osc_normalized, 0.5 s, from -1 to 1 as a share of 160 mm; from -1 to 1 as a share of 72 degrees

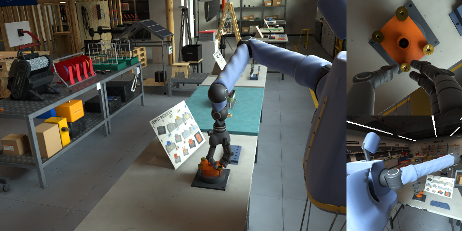R 540 -254 111, 0 0 -100, -67 -74 0, 26, tips 0 -25 177, 15 24 178, -15 24 178. Base. Camera 282 1134 871, 31 -89 -33, -95 -31 -5

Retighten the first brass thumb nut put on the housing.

[-0.003, -0.005, -0.060, 0.001, 0.002, 0.053, 0.79, 0.000, 0.027, -0.001, 0.000, -0.029, 0.000, 0.000, -0.027, 0.001, 0.000, 0.000, 0.000]
